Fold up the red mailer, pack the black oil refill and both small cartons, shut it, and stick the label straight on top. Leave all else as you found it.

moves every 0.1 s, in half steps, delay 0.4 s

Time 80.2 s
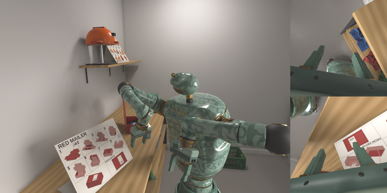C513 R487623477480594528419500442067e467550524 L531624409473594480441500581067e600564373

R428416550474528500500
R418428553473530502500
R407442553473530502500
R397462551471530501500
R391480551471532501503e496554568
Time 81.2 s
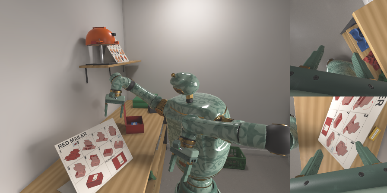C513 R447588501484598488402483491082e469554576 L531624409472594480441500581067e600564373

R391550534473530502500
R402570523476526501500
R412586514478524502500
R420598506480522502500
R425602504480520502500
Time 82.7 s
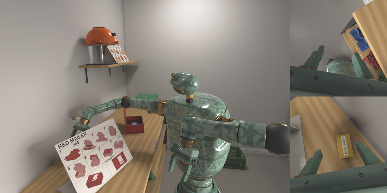C513 R378641517464578449418499557082e460589580 L531624409473594480441500581067e600564373

hold
hold
hold
hold
hold
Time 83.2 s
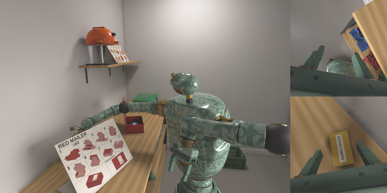C513 R374657515462577448419500559082e458596574 L531624409473594480441500581067e600564373

R501498498
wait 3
R494518500498502499495
R488538497498502499493
R489542495
R493528495
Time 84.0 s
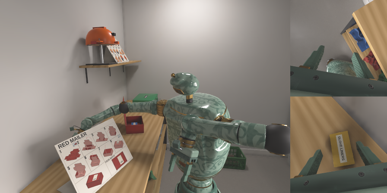C513 R374657514462577448419500559082e458596574 L531624409473594480441500581067e600564373

R497512497
R500504500
hold
R501498503500500500471
hold
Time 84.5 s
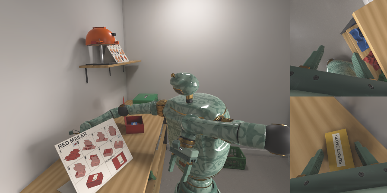C513 R372664513462576448420501560075e457601569 L531624409473594480441500581067e600564373

R500498500
hold
R502494501
R505468504
R507444509500500500490
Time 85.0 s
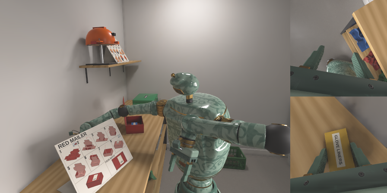C513 R372664513462576448420500560054e457601569 L531624409473594480441500581067e600564373

R507440509
R508456507
R503476503
R501490503
hold
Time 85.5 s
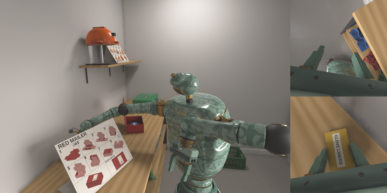C513 R372659514461576448420500560053e457598572 L531624409473594480441500581067e600564373

hold
hold
hold
R523454503500498500500
R545408507500494500500
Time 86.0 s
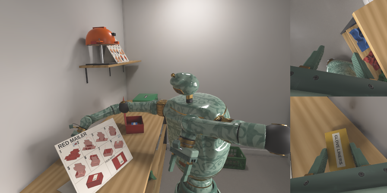C513 R373653515462576448420501560053e458595574 L531624409473594480441500581067e600564373

R556384510500492500500
R557386508500490500500
R557386504500488500500e529462544
R559386503501486498500
R563386500501484498500
R562388497501482498500
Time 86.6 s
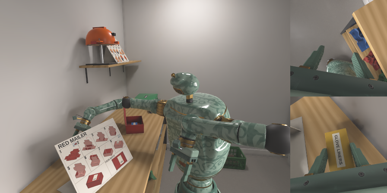C513 R381635516463576447418500557053e462589583 L531624409473594480441500581067e600564373

R563390493501480498500
R567390490501478498500
R579400480500472500500
R592416470500466500500
R605440460500462500500
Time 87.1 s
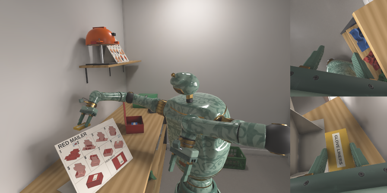C513 R396606516471576443411500545053e468581592 L531624409473594480441500581067e600564373

R613462451501458498500e504484500
R618482442499454497500e502484496
R620492439499452497500
R619498436501452498500
R617502435500454500500
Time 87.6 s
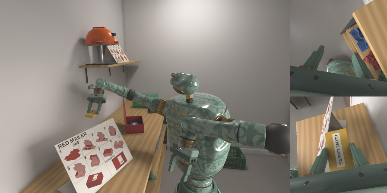C513 R419585509487577437402499519053e469576592 L531624409473594480441500581067e600564373

R614510432498454499500
R609516428499454497500
R601526422501456498500
R593532421501458498500e470486436
R574528435498466499500e477486441
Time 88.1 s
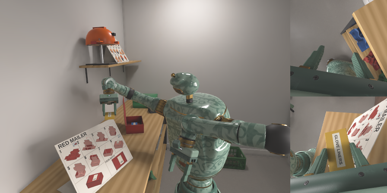C513 R449585493513577437402499479053e468572589 L531624409473594480441500581067e600564373

R554522453498474499500
R529512475
hold
hold
hold
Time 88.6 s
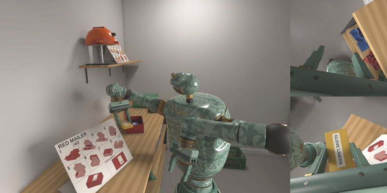C513 R472591475534577446415500447053e461569575 L531624409473594480441500581067e600564373

B499499499
B496495496
B491488492
B485481488
B480476484
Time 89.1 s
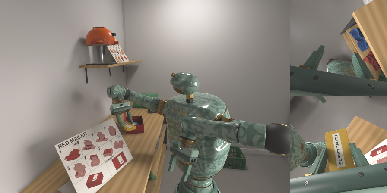C513 R474592473536577447417500444053e460569572 L531624409473594480441500581067e600564373

B476471481
B472466478
B469462475
B467461473
B466459472
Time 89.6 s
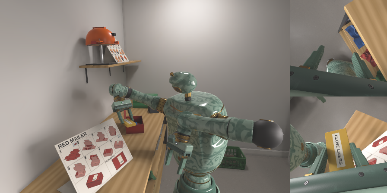C513 R473592489534577445415500447053e463569585 L528624423472594481444500583067e596564382

R502498499500498500500 B465458471
B466459472
B467460473
B469462475
B472466478
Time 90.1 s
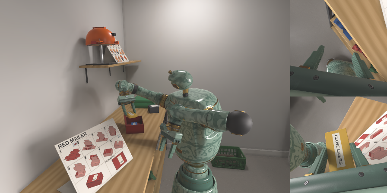C513 R475592525529577443411500455053e473569621 L523624455470594484452500588067e587564406

B476471481
B481476484
B486482487
B490488492
B495494496
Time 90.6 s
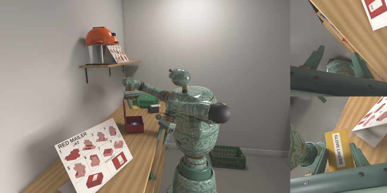C513 R479592561524576440407500463053e487569657 L521623486469594486460500592067e580564433

B498496497
B497491495
B493483491
B490476487
R503498506 B487470483
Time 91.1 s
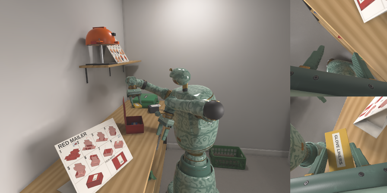C513 R482592573522576439406500466053e494569672 L521623497468594487463500593067e578564444

B484464480
B482459477
B480455474
B479452473
B478451473
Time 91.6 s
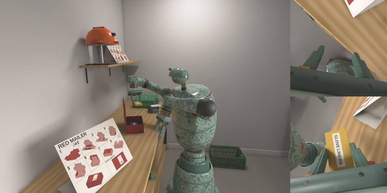C513 R482592591519577439405500470053e498569686 L518624513468594489468500595067e573564455

B478450472
B478451472
B479453474
B481456476
B483461478
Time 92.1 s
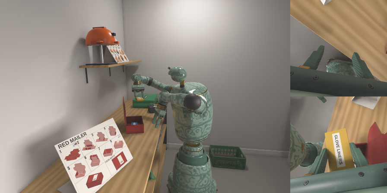C513 R487592632513577437402500480053e514569728 L514624551467594492478500597067e563564490

B486467481
B488472485
B491479488
B494487492
hold
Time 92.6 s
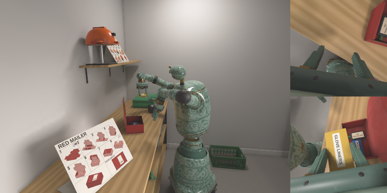C513 R493592663508576436401500488053e526569754 L514624580466594495485500599067e558564513

hold
hold
hold
hold
R482532472
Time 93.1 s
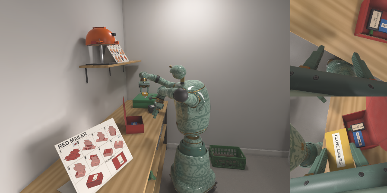C513 R496592674506577436400500491053e533569767 L514624591466594496488500599067e556564525

R462566441
R450584426
R450584428
R452582430
R452580430
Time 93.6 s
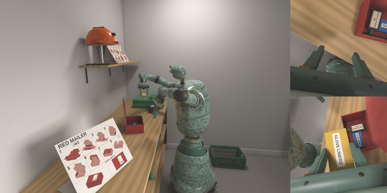C513 R494597671506577436400500491053e532569766 L515623591466594496488500599067e556564525

R452584428
R452586430e456534429
R455586433
R458590441
R470602458
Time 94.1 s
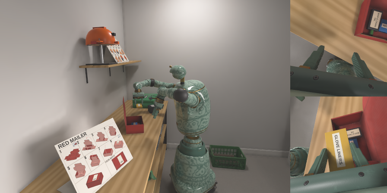C513 R481619652507577436400501491053e517576750 L514624591466594496488500599067e556564525

R485608478
R495594493500500502500
R500570498
R500550500
R500536500
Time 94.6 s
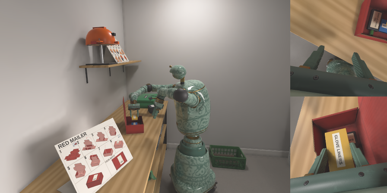C513 R471643637507577436400501491053e507588733 L514624591466594496488500599067e556563525

R500520502
hold
hold
hold
R502504500502500500511
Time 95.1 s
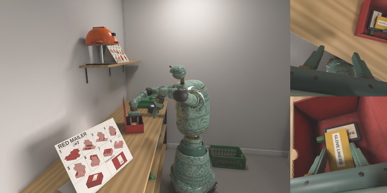C513 R471659637506577436400500491053e507598730 L514624591466594496488500599067e556563525

hold
hold
hold
R502488502 L494496499500506502495
R502442502 L457486496505534505500
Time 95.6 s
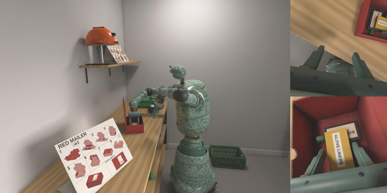C513 R471660637506576436400501491064e507599730 L514624591466594496488500599067e556563525

R503394508500500502497 L420476490511564511496
R517380536500500500500 L399468485514580514500
R531396568500498498495 L397468485514584516495
R527412597499498496500e540448586 L396466490514584516500
R513420609499500496496 L394466490516584516496
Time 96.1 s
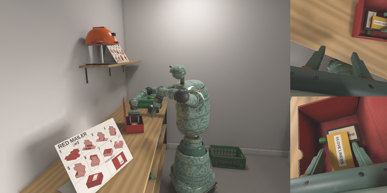C513 R471652637506577436400500491063e507597731 L508622590464593504505497600058e558565523

R486424609501500496500 L393468488516584516500
R463428604501498496496 L395470486516584516495
R447438588 L406476492514574514500
R441450572499500496500 L417484499512564513500
R435456561499500496496 L428492504511554511496
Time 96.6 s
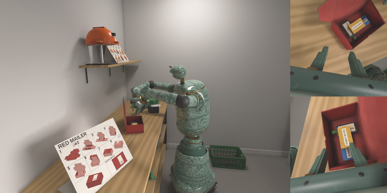C513 R475627658506577436400501491052e515582749 L481614587471586543572490568049e558572521

R419458559 L446508515509538509500
R406462555502500498496 L463524525505520505500
R427488524 L482522518
R457516492
R480520487
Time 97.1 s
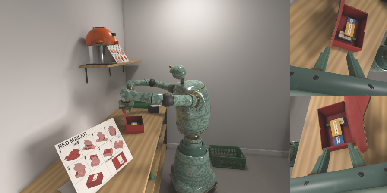C513 R460613678509576436400504491044e518577752 L459609585495577563599494515040e535574538

hold
hold
R502500500
hold
hold
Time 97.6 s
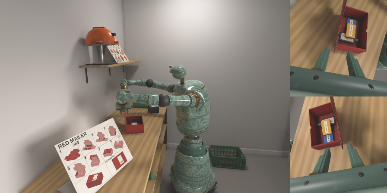C513 R446612681510577436401505491040e510576737 L455613588497576564599496510040e529576545

hold
R502498502
hold
hold
hold
R501524480500498500494 L496522519500500500493
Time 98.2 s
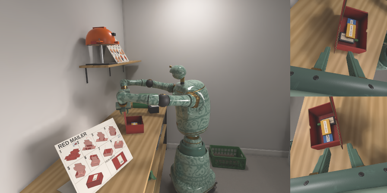C513 R446612681509577436401504491040e510576738 L455613588497576564599496510040e529576545

R501546460500498500490 L495546535500500500490
R500550456 L493550537
R502534467498500502470 L496534527500500502470
R504516483498500502500 L500514514
R503504494
hold
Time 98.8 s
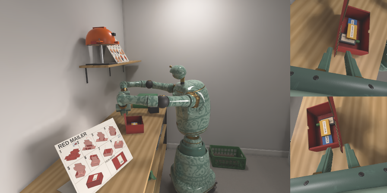C513 R446619676510577437401505490030e509579736 L454619593497577564599495510030e528579546

R503506494500502498500 L501506506500496500500
R513506494502524502500 L511506509498476502500
R525506493503548504500 L521506509497452504500e555492428
R533506492501562506500e549486592 L528504514497438504500e565486427
R533506488501566504500 L529504518499432504500e561480441
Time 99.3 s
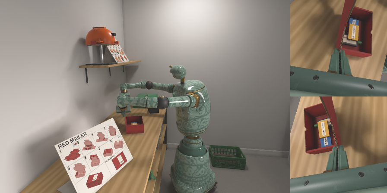C513 R446621674508577436400503491002e509581736 L454622595496576564599496511002e528581546

R532506484500568500500 L527504521498430502500e546470464
R532506482502570498500 L525504523498430500500
R529508478502568498500 L524506527498432498500
R529510476504568497500 L524508529498432498500
R531512476503568496500 L524510531497432496500
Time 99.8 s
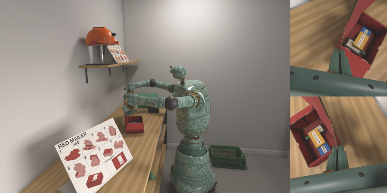C513 R452621673475576440407499538002e518578753 L460622597464576553583501556002e540579532

R529514474503568494500 L522512531499432492500
R531518474501566492500 L522516531501434490500
R533524473499566490500 L527524533503434490500e448468578
R543540478495556493500 L538540529507444495500e456486564
R556558484490540499500 L550558526510460503500e466506545
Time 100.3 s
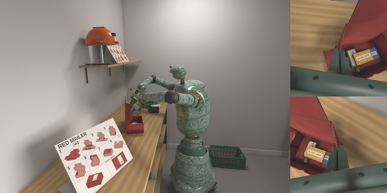C513 R459621668444576468449498586002e520567752 L466622603438576520533502595002e542568533

R558578494490520503500 L555578519509480505500e472526520
R561600500494502497500 L556600513508496499500
R490498501500500498500 L490498499500500498500
R486506500
hold
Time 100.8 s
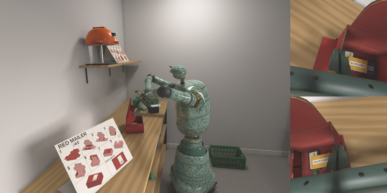C513 R469626663432573495497504600002e514561734 L474627609432573491485497599003e531562549

hold
hold
hold
hold
hold
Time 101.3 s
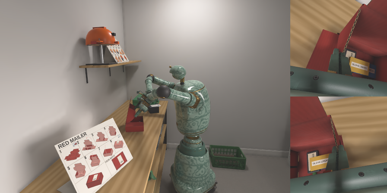C513 R471627663431572493498507600002e513562735 L475629609433574489483499599003e530562550

R497508496512500498500 L496494499506504503500
R493506491516500496500 L495498491510506499500
R488504485519500491500 L492502483514510496500
R488502483519500487500 L489502479513516492500
R486500486516500486500 L488500473508528487500
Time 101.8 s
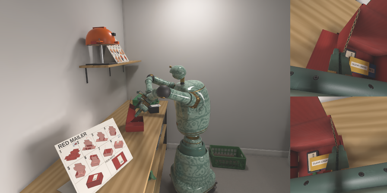C513 R471627663432573493498507600002e513562735 L475629609434574489483499599003e530562550

R485500492514500482500 L486494470504542483500e541512444
R483498496511500480500 L483488466502556482500
R482498500509500479500 L481482464500564482500
R482500502510500481500 L475482465502566482500
R482502502508500481500 L469484468502568484500
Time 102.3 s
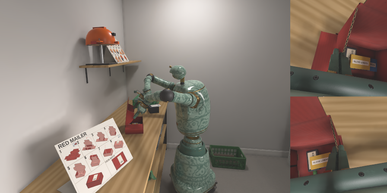C513 R468625659439580500497498600003e512559728 L472631603441581504499495600003e535567541

R484502502508500483500 L468488470504570483500
R488504502508500485500 L468492474506572485500
R490504501508498487500 L465496478509574489500
R494506503507498489500 L463498483511572490500
R496506503507498493500 L468500490511566492500
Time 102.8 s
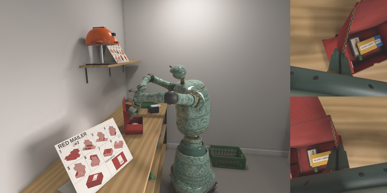C513 R463623659455589502497497600003e512559725 L465628594466589529552492585002e541569533

R498508502507498495500 L475500497509556495500
R500508502507498495500 L488500504506534497500
L499500506
L505500507
hold
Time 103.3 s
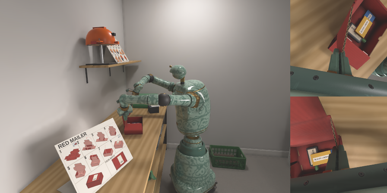C513 R460622658462592502497496600003e511560723 L456628588497589546590483539003e530575545

L505498509503502496524
hold
hold
L504504497500502498500
L505502493502498498508
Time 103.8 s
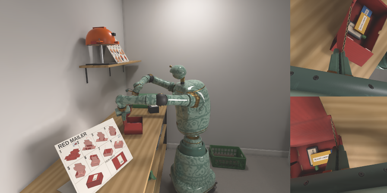C513 R460622658463593503498496600003e511560722 L454628588500588547594483531005e525577551

L515486480510482497500
L527476462522464495512
L541488456531448492500
L546512466539438487510
L542528484540436479500
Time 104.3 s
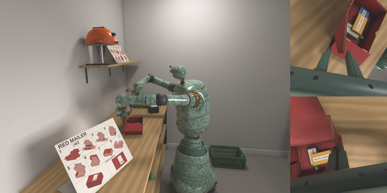C513 R460622659462593502497496600003e511560722 L455627588502587549593480531034e525577551

L534536499538436471508
L524542515537440463500e548532463
L519548522537442459508
L516552528537444459500
L512552531535446461500
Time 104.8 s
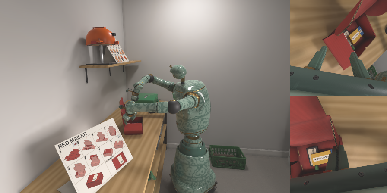C513 R460622659462593502497496600003e511560722 L465629581481571568564456563064e544583528

L503546534525462473500
L494536533512480484500
L495522523505492493500
hold
hold
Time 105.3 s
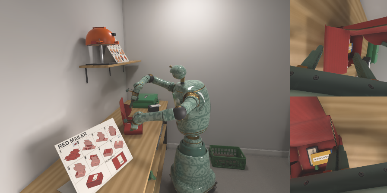C513 R460622659462593502497496600003e511560722 L469642588466557575508422563072e553592521

hold
L498500500
hold
L495508511498500500500
L488524528496498499500
L483528539490498497492
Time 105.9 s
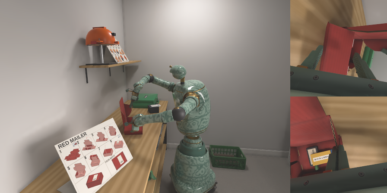C513 R460622659462593502497496600003e511560722 L468645591465556575501420560072e552594522

L489518542482498498500
L494506545476498501487e463444527
L495502551472498502500e457428538
L495510553466498502500e447420555
L495522551460498501500e445418570
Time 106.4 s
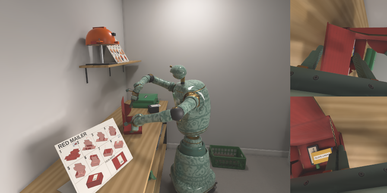C513 R460622659461592504498495600003e511560722 L466648594464559572500423564072e548594524

L493514535452498504494e448422580
L498514518444498505500e453440583
L495520509443498508492e458464576
L493528505445498509500e459488572
L490534501453498510494e463510557
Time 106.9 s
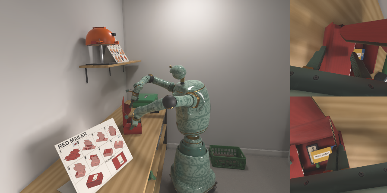C513 R460623659463593503497496600002e511560722 L465649604462577550499445584059e537574536

L490538497465498511500e470520544
L491542493479498507490e477536523
L492536489490500503492e489544495
L496528488498500500497e498540482
L498518484e503528479
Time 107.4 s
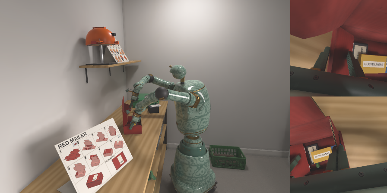C513 R460622659463593503497496600002e511560722 L464654606455589508499491600041e527566554

L500506486502500500490e506512483
L500504488500500502494e504510487
L499504492500500502490e503506492
L499502494500500500490
L499502496500502500492
